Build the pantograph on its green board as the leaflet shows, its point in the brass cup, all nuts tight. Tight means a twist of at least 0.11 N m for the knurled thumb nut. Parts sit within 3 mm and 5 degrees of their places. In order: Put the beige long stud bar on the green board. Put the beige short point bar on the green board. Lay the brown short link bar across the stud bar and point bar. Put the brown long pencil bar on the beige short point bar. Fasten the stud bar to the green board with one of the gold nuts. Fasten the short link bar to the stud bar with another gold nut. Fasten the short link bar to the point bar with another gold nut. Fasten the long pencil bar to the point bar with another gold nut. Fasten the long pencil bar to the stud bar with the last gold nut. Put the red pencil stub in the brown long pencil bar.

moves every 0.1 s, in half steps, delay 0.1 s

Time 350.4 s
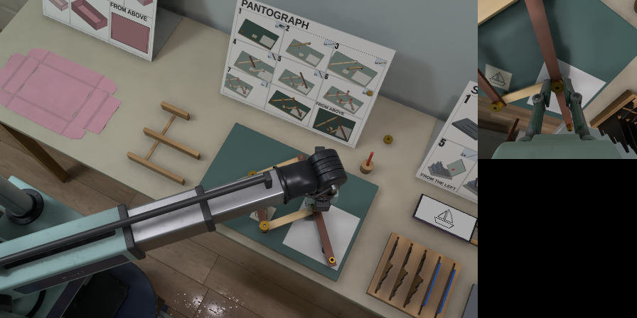C566 R535792345500600499600500501022e510735337

R500500503500502500517
hold
hold
R500500500
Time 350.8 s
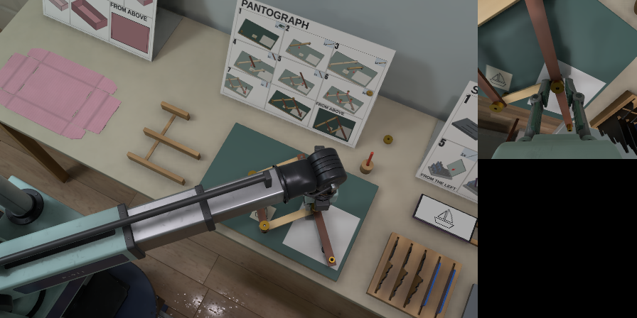C566 R534792345501600499600499500040e510735338

hold
hold
R500482500
R500460500
R504426504500494500500
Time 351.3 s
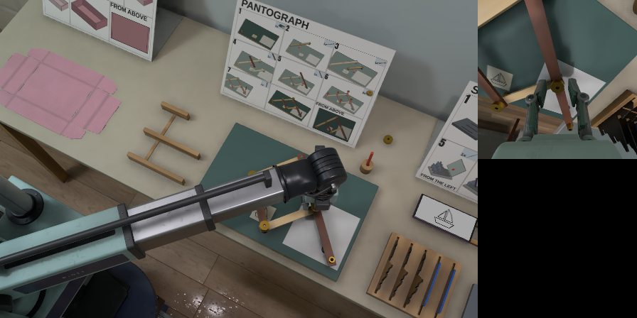C566 R534790345500600499600500500040e510733338

R513404510500484500500
R533402529500452500500
R555416549500420500500
R576446568501392501500
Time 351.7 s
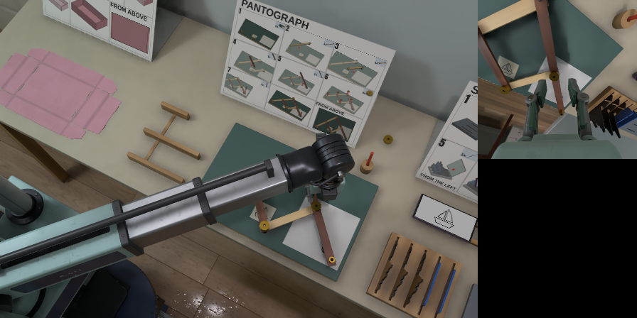C566 R537777347501600500599499514040e512723339

R586470578500376503500
R590488583499370501500
R593496586500366500500
R593500586500366500500
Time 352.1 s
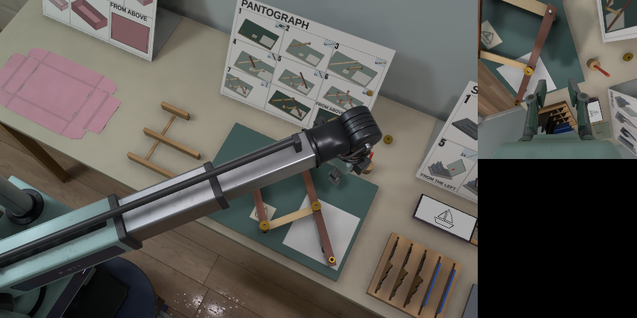C566 R552771361500600500562500578040e529717353

R591500584500366500500
R593500586500366500500
R593500586501364501500
R593500583501364501500
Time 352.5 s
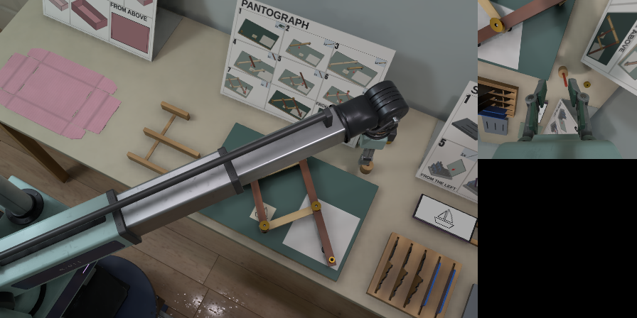C566 R567771375500600500493500600040e544717366

R591502584503366500500
R590510585501366499500
R587522583501372499500
R573548568501392499500
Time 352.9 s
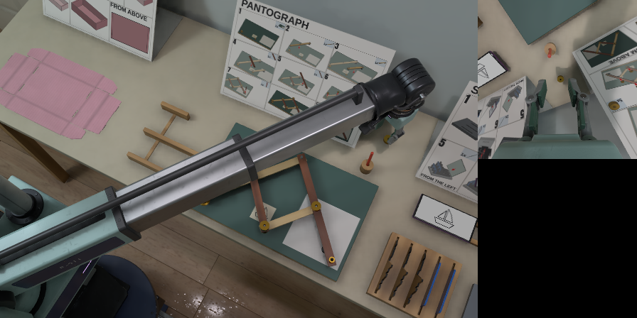C566 R582773388500600500428500569040e559718378

R555572549500418500500
R532590530500450500500
R515596516
R506584506501490499500
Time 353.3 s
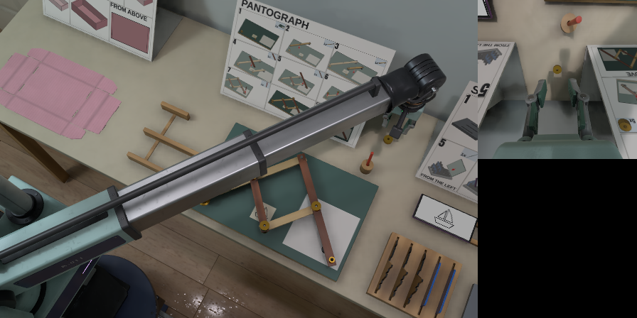C566 R589785395499600500408499540040e566729384

R501568501
R501542501
R500522500
hold
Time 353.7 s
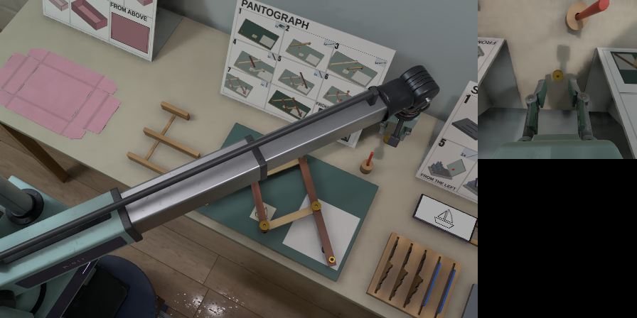C566 R589794395500600501408500538040e566737384

hold
hold
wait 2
R500514503
R500526503
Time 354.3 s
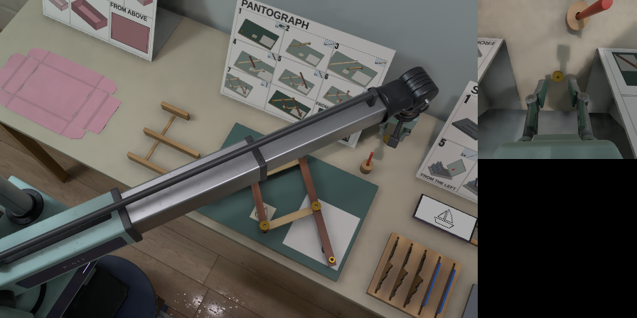C566 R589795395500600501408500538040e566737384

R498540504497500500500
R500544503
R500544503
R501540501
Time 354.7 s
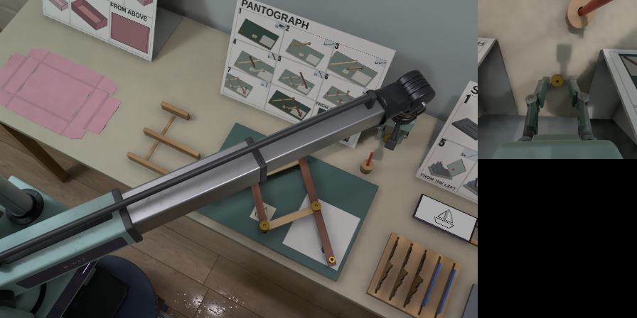C566 R589801396500600500408500538040e566743385

R500528500
hold
hold
hold
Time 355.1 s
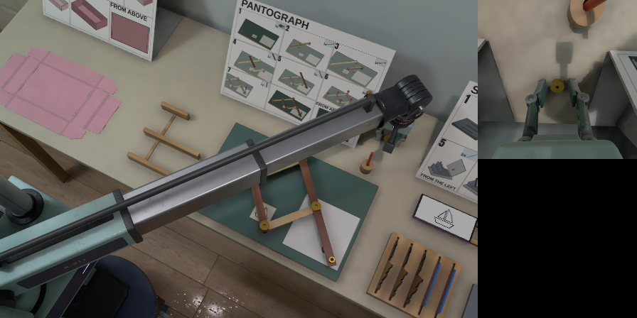C566 R589804396500600499408500538040e566746386

R500500500500498500460
hold
hold
hold
hold
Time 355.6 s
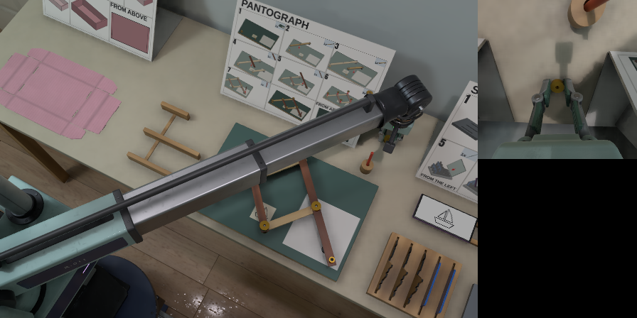C566 R589805396500600499407500538023e566746386

hold
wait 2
R500482500
R500462500
R500430500
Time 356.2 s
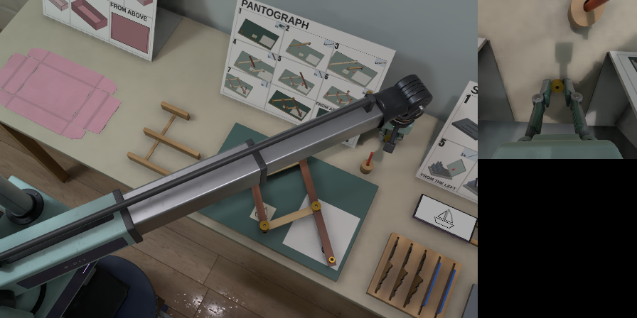C566 R589803396500600499407500538023e566746386

R500406500
R500388500
R494378497500494500500
R473380492500474500500
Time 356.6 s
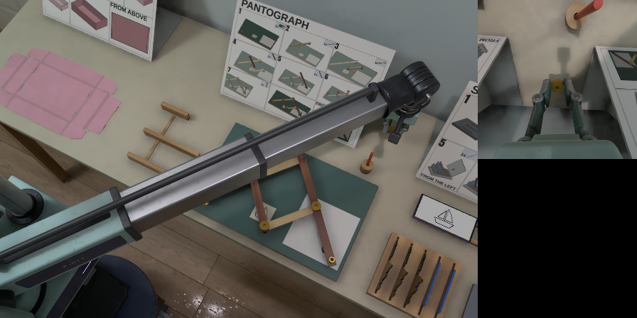C566 R589786396500600499407500537023e566730385

R447392485500446500500
R417422477500416500500
R395452471500394500500
R382478466501380501500
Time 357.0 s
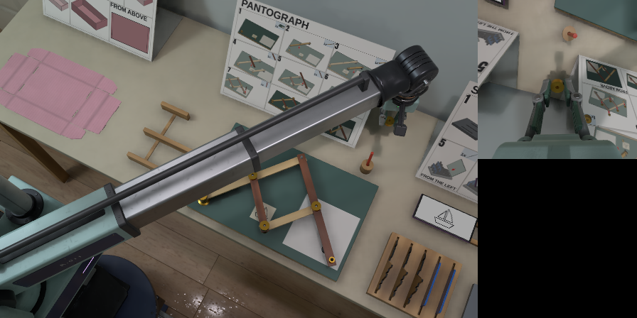C566 R578772393501600500400501500023e555717382

R378492465501374501500
R376498463501372501500
R375500465500372500500
R375500465500370500500
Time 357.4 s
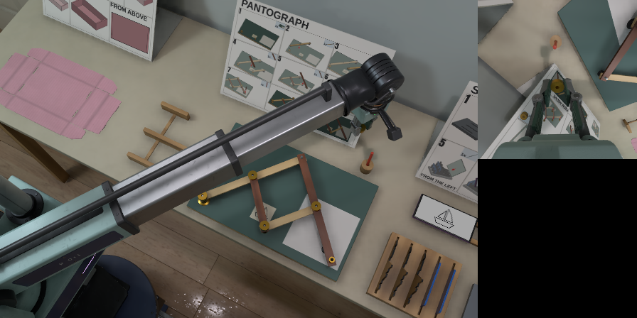C566 R558771387500600501423500436023e536716376

R375500465500370500500
R376506466500370500500
R380516468500376500500
R397540471500394500500
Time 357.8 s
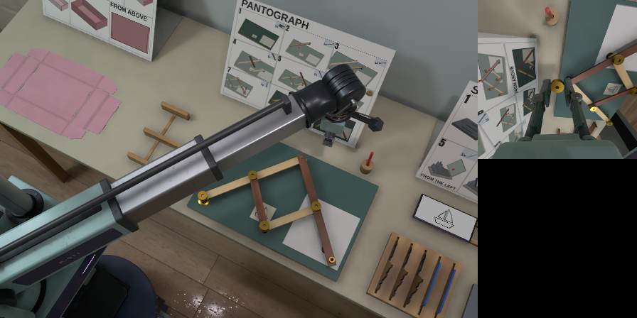C566 R539772381500600501484501401023e516717370

R420562477499418501500
R451570486499448501500
R475562494500472500500
R490540498
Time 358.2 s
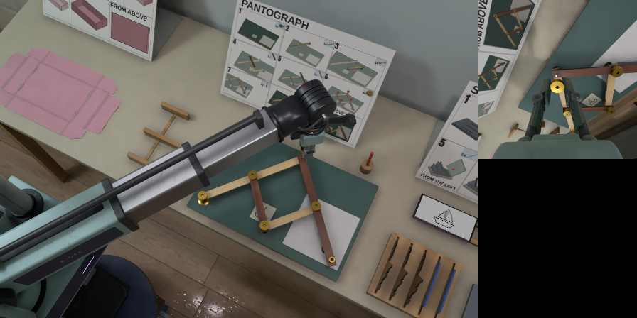C566 R528781378500600500520500402023e506726367

hold
hold
hold
hold
hold
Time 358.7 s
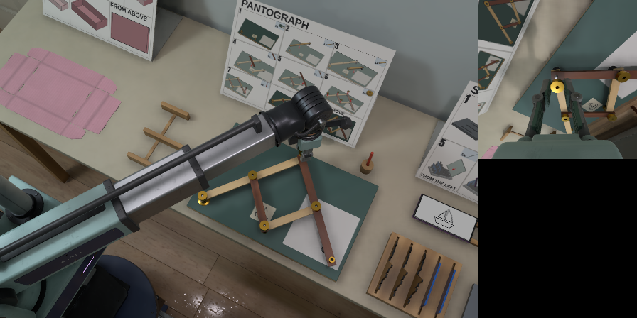C566 R528784378500600500522500402023e506728367

hold
R500508500
R499516501499498501500
R498522504
R498522504
R498520504
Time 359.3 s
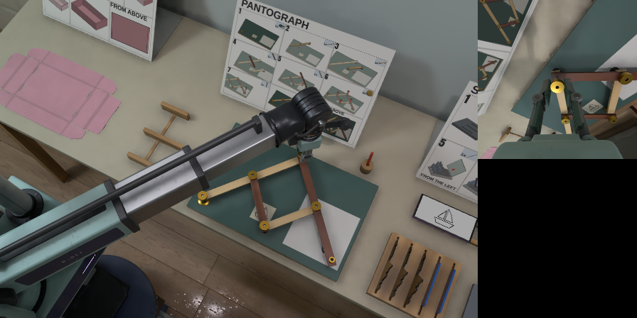C566 R528787379500600500522500403023e506731367

R499518501
R500516500
R500516500
R500514500
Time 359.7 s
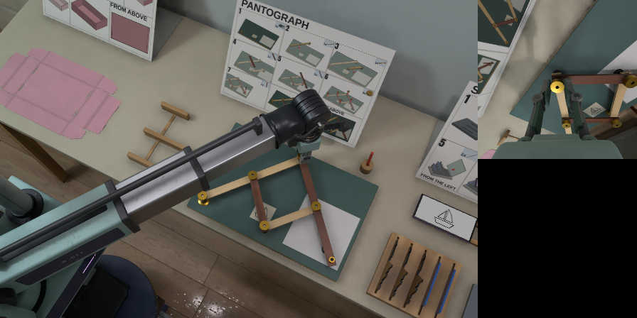C566 R528789379500600500522500403023e506733367

R500512500
hold
hold
hold
R499502501500546500500
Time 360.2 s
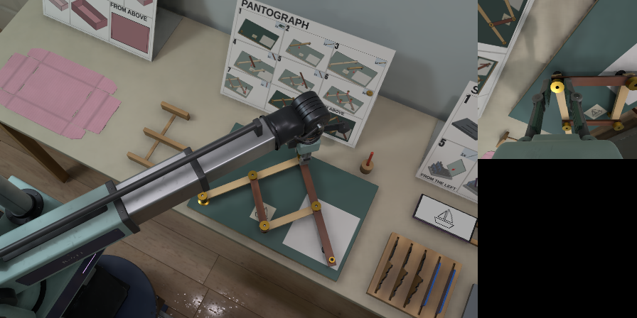C566 R528791379499600500522500403023e506734367

R497502503500594500500
R497502503500634500500
R497502503500652500500
R499502501500660500500
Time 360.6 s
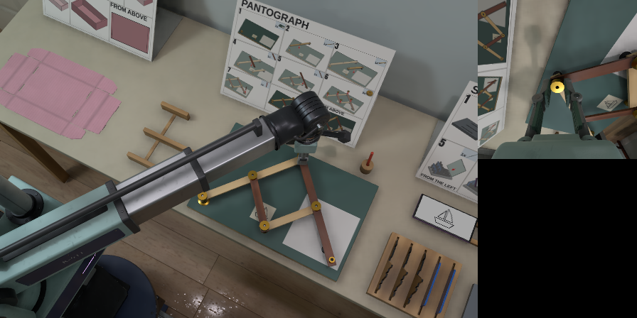C566 R527791379500600500474500403023e505734367

R499502501500662500500
R499502501500662500500
R499502501499664501500
R499502501499664501500
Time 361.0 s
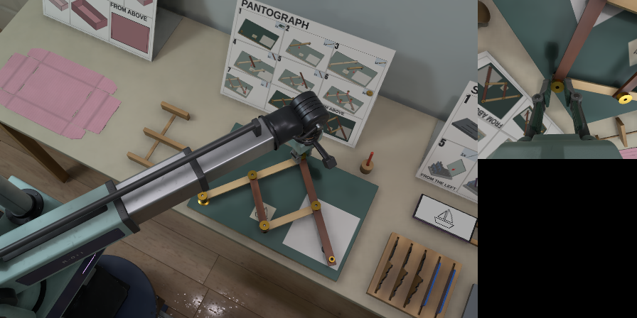C566 R527791379500600500409500459023e505734367

R500502500499664501500
R500502500500664500500
R500502500500664500500
R500502500500664500500
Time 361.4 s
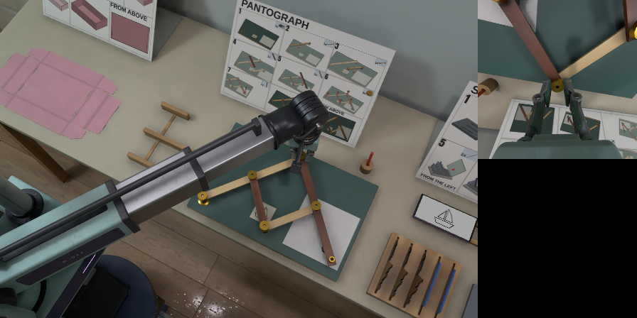C566 R527791379500600500411500546022e505734368

R500502500500664500500
R500502500501664501500
R500502500501664501500
R500502500501662501500
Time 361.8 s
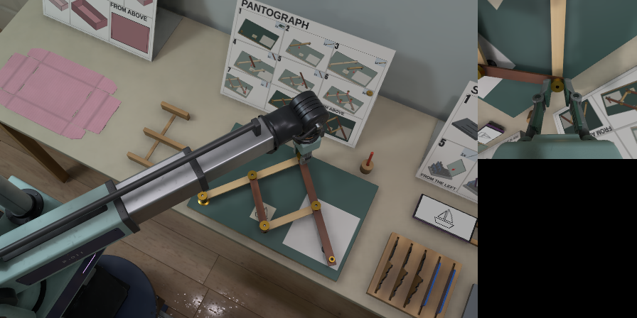C566 R527791379500600500469500595022e505734368

R499502501499662501500
R500502503499664501500
R500502503500664500500
R501502501500664500500
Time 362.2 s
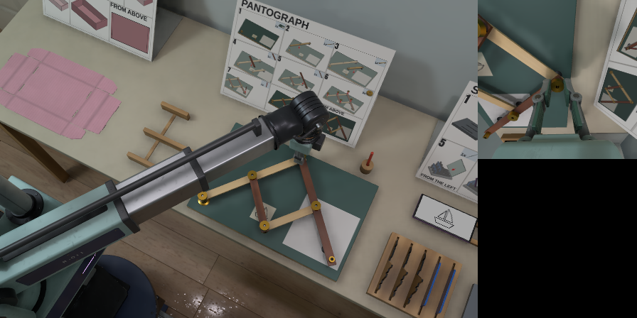C566 R527791379500600500555500584022e505734368

R500502500500664500500
R500502500500664500500
R500502500500664500500
R500502500500664500500
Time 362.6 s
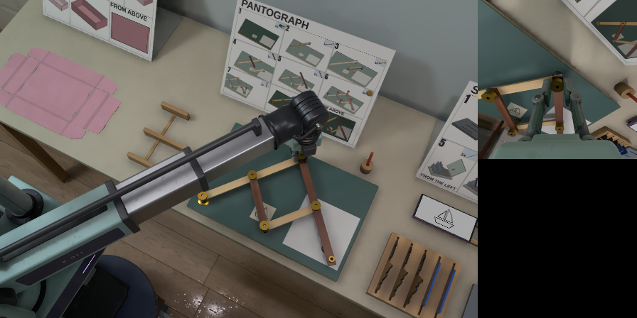C566 R527791379500600500600500509022e505734368

R501502501500656500500
R501500501500614500500
R501500501500566500500
hold
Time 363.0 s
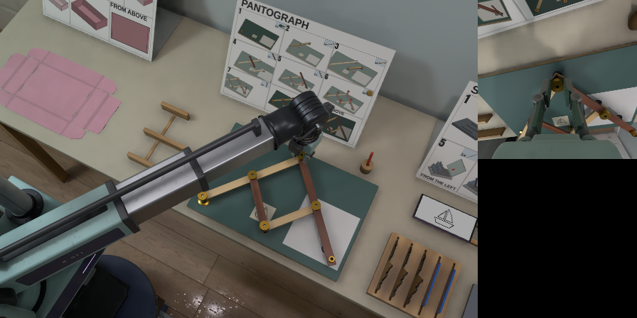C566 R527791379500600500570500429022e505734368

hold
hold
hold
R500502500500450500515
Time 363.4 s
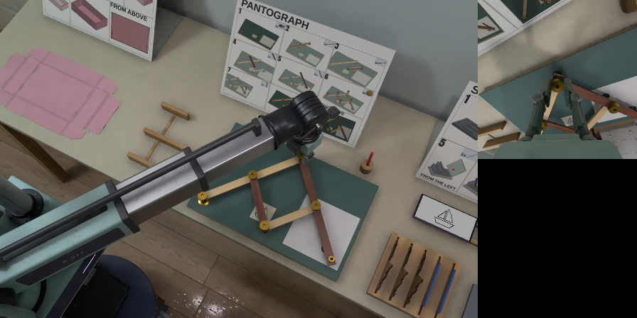C566 R527791379500600500565500424022e505734368

R500502500500400500511
R500502500500360500500
R500500500500344500500
R500500500500340500500
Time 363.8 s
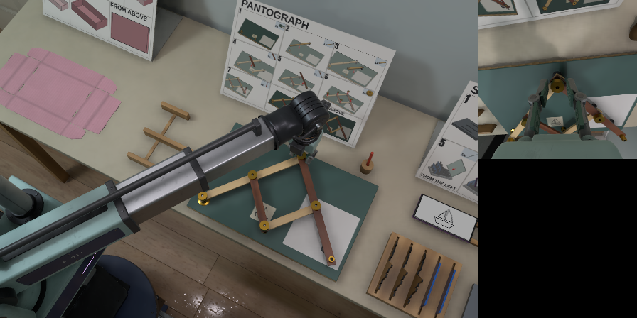C566 R527791379500600500594500466033e505735368

R500500500500338500500
R500500500500336500500
R500500500500336500500
R500500500500336500500
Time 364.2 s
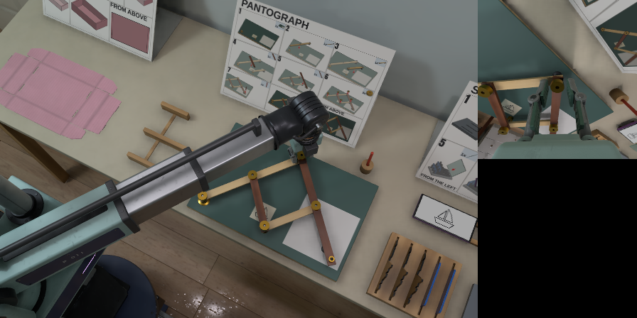C566 R527791379500600500586500552033e505734368

R500500500499336501500
R500500500499336501500
R500500500500336500500
R500500500500336500500
